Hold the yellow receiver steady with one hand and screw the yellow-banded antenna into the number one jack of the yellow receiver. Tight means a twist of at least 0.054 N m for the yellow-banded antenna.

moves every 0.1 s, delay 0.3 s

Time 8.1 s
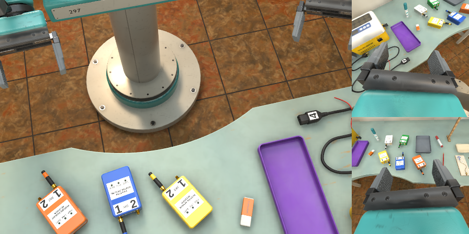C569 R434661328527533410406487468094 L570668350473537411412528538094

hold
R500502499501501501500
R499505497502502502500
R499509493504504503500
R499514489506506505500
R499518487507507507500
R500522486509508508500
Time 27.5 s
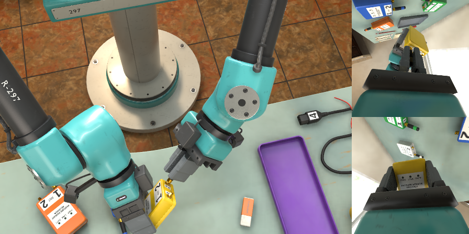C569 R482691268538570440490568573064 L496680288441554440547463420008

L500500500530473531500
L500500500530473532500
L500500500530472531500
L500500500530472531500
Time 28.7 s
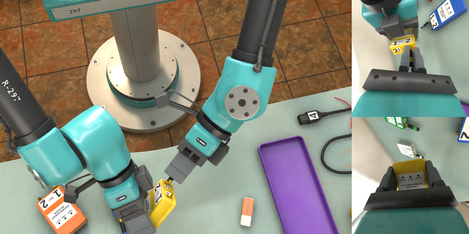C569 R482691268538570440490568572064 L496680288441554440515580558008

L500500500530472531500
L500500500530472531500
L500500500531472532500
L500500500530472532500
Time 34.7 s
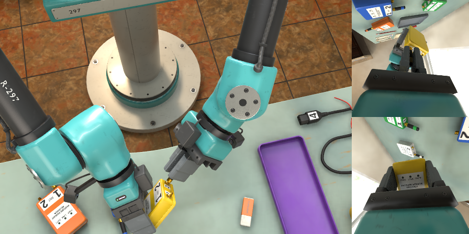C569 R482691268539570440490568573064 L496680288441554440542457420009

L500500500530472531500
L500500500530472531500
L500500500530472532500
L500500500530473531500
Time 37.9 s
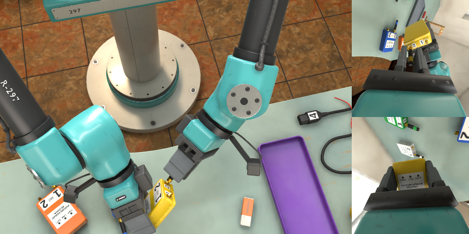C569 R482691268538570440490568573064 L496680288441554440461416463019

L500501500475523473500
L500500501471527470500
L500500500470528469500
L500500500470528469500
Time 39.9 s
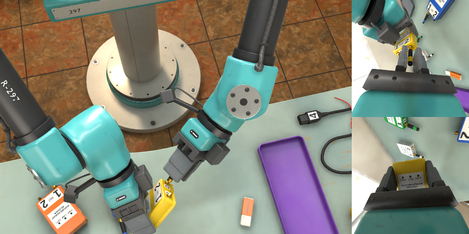C569 R482691268538570440490568573064 L496680288441554440555581519017

L500500500470528469500
L500500500470528469500
L500500500470527469500
L500501500471526470500
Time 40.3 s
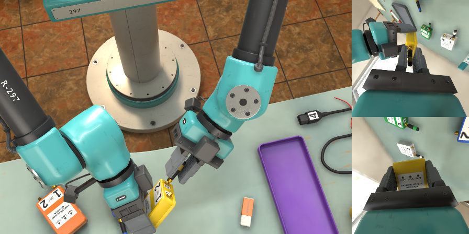C569 R482691268538570440490568573064 L496680288441554440581541457017

L500500500473525471500
L500500500481518480500
L500500500491508491500
hold
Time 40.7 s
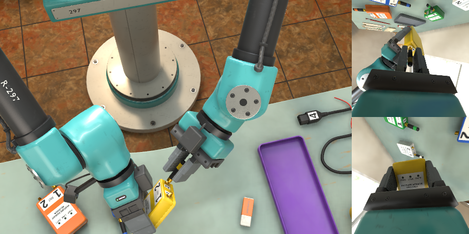C569 R482691268538570440490568573064 L496680288441554440559478422017

L500500500500500500483
hold
hold
hold
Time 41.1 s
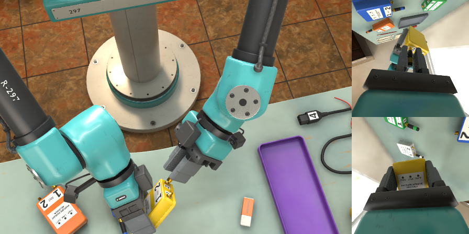C569 R482691268538570440490568573064 L496680288441554440539454420017

hold
L500500500507493508500
L500500500518483519500
L500500500525477526500
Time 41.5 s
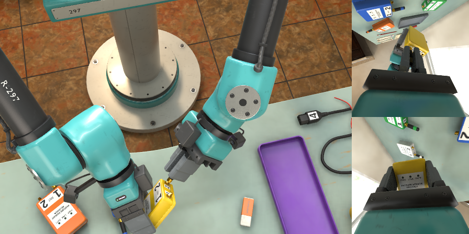C569 R482691268538570440490568573064 L496680288441554440539455420008

L500500500529474530500
L500500500530473531500
L500500500530472532500
L500500500531472532500
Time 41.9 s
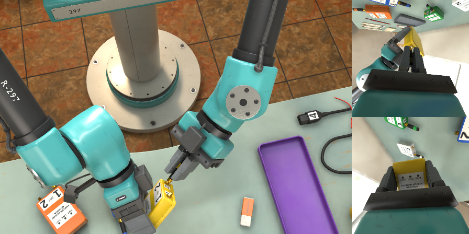C569 R482691268538570440490568573064 L496680288441554440568493427008

L500500500531472532500
L500500500531472532500
L500500500530472531500
L501500500530472531500
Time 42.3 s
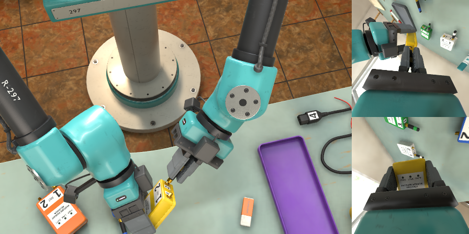C569 R482691268538570440490568573064 L496680288441554440579556473008

L501500500530473531500
L501500500530472532500
L501500500530472531500
L501500500531472532500
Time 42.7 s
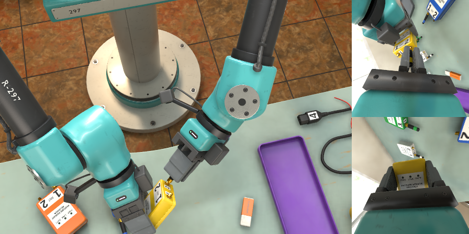C569 R482691268538570440490568572064 L496680288441554440542584535008

L501500500531472532500
L501500501531472531500
L501500501530472531500
L500500501530472531500
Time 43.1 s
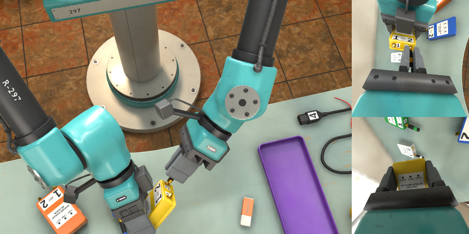C569 R482691268538570439490568572064 L496680288441554440480562576008

L501501500531472532500
L501500500530472532500
L501500500530472531500
L500500501531472531500
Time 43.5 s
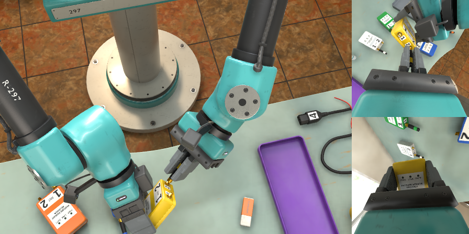C569 R482691268538570440489568572064 L496680288441554440430503572008

L500500501531472531500
L501500501530472531500
L501500501529473530500
L501500501528474529500
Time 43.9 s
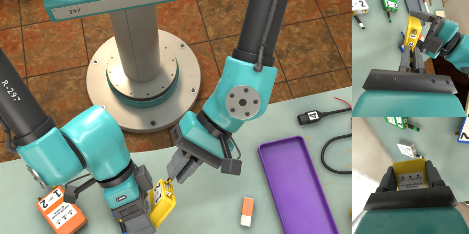C569 R482691268538570440489568572064 L496680288441554440421448532008

L501499501521481522500
L501499501509492510500
L501500501502498502500
hold
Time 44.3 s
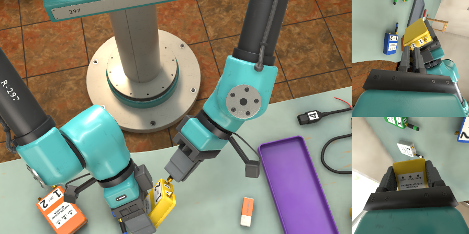C569 R482691269539570440489568572064 L496680288441554440456416468008

hold
L500500500500500500500
hold
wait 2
L500500500500500500500
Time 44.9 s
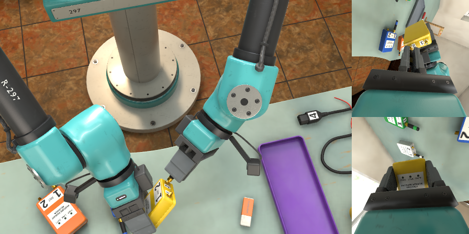C569 R482691269538570440489568572064 L496680288441554440462416462008

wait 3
L500500500500500500510
L500500500500500500509
hold
hold
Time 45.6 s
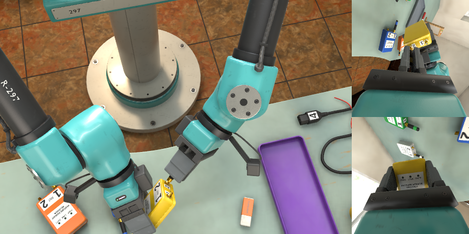C569 R482691268538570440490568572064 L496680288441554440462416462008

L500500500497503497500
L501499501487512487500
L501499501478520477500
L501500501473525471500
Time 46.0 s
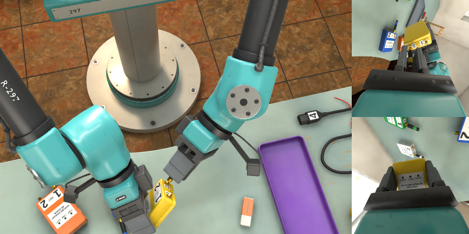C569 R482691268538570440490568573064 L496680288441554440462416462018

L500500500470527469500
L500500500470528469500
L500500500470528468500
L499500500470528469500
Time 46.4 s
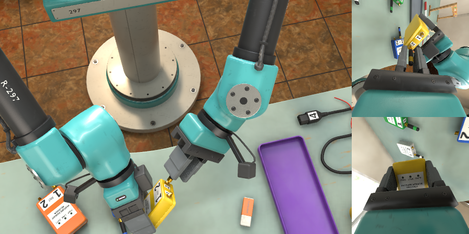C569 R482691268538570440490568573064 L497680288441554440428431508017

L499500500469528469500
L500500499470528469500
L500500500470528468500
L500500500470528469500
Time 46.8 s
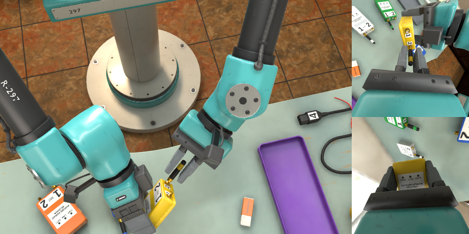C569 R482691268538570440490568573064 L496680288441554440423485562017

L500500500470528469500
L500501500469528469500
L500500500469528468500
L500500500470528469500
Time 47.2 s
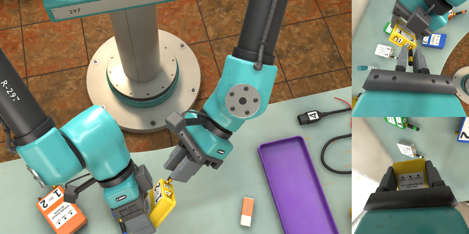C569 R482691268538570440490568573064 L496680288441554440464548580017

L499500500470528468500
L500501500470528469500
L500500500470528469500
L500500499470527469500
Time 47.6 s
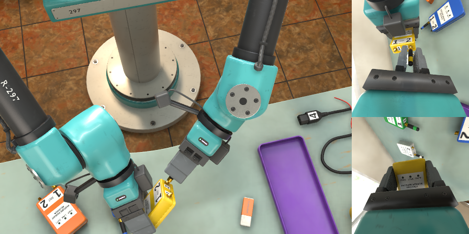C569 R482691268538570440490568573064 L496680288441554440526583549017

L500500500469528468500
L500500500469528468500
L500500500470528469500
L500500500470528469500
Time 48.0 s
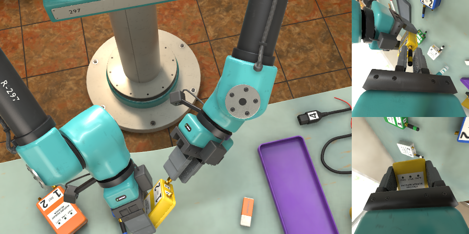C569 R482691268538570440490568573064 L496680288441554440573568490017

L500500500470528469500
L500500500470527469500
L500500500471526470500
L500501500475523473500
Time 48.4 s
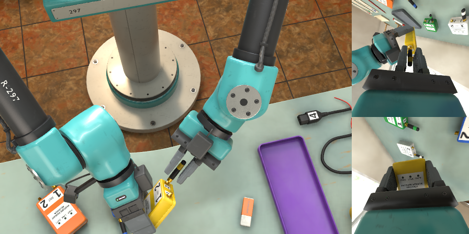C569 R482691268538570440490568573064 L496680288441554440578520441017

L500500500485514484500
hold
L500500500
L500500500500500500483
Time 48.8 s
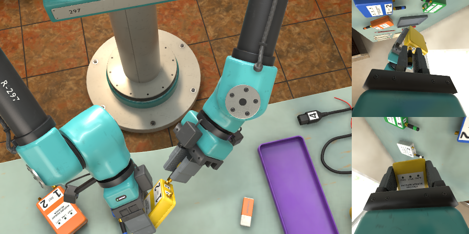C569 R482691268538570440490568573064 L496680288441554440542457420017

L500500500
hold
hold
L500500500502498502500
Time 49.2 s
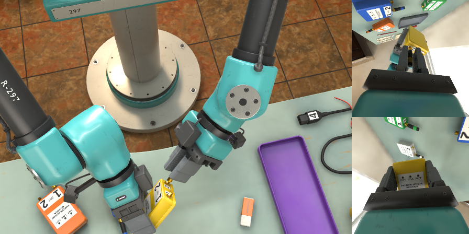C569 R482691268538570440490568573064 L496680288441554440539454420011

L500500500511489512500
L500500500521480522500
L500500499527475528500
L500500499529473530500
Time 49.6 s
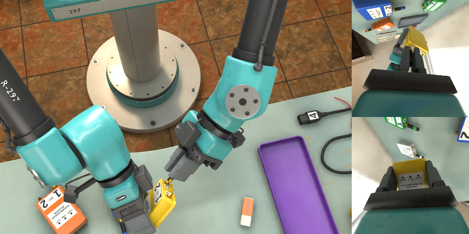C569 R482691268538570440490568573064 L496680288441554440544459420008

L500500500530472531500
L500500500530472532500
L500500500530473531500
L500500500530472531500
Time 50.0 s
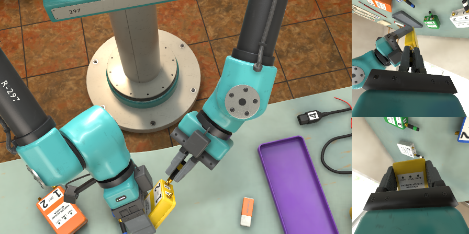C569 R482691268538570440490568573064 L496680288441554440578517439008

L500500500530472531500
L500500500530472532500
L500500500530472532500
L501500500530472531500
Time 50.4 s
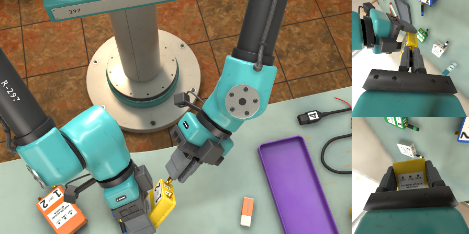C569 R482691268538570440490568573064 L496680288441554440571570494008

L501500500531472531500
L501500500530473531500
L500501500530472531500
L500501500531472532500
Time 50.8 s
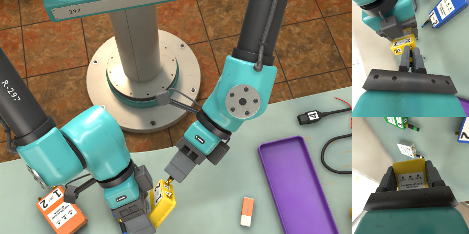C569 R482691268538570440490568572064 L496680288441554440521582553008

L500500501531472532500
L501500501530472531500
L500500501530473531500
L500501500530473531500
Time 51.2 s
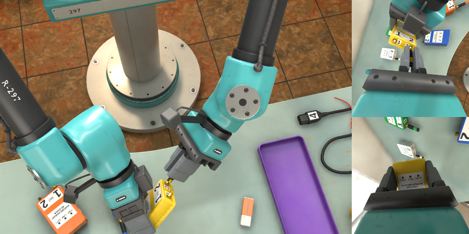C569 R482691268538570440490568572064 L496680288441554440466551579008

L500500500531472531500
L501500501530472531500
L500500501530472532500
L500500500531472532500
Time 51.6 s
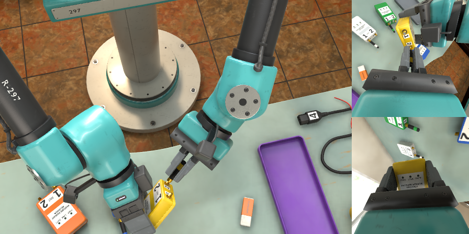C569 R482691268538570440489568572064 L496680288441554440422480559008

L501500501530473531500
L501500501529474530500
L501499501526476527500
L501499501516485517500
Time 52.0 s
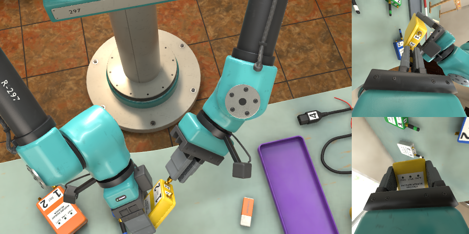C569 R482691268538570440490568572064 L496680288441554440431428503008

L500500500506495506500
L500500500
hold
hold
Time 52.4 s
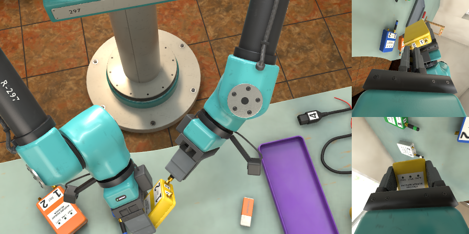C569 R482691268538570440490568573064 L497679289441554440461416463008

hold
L501499501
L502498501
L503497501499500499500
L503495499498501498500
L503492496497503497500
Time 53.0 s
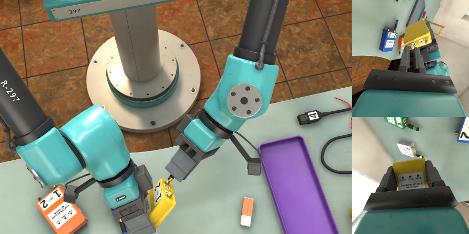C569 R482691268538570440490568573064 L497679289441554440462416462008

L502490492495504495500
L502489490494505494500
L501490489495505494500
L500491489495504495500
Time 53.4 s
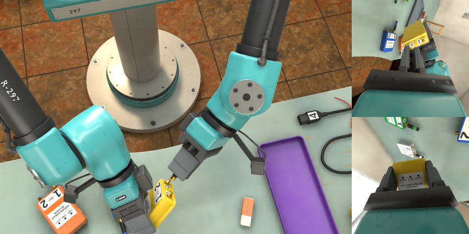C569 R482691268538570440490568573064 L498678288441554440459416464008

L499494491496503497500
L499498494498502498500
L499500496
L498501498
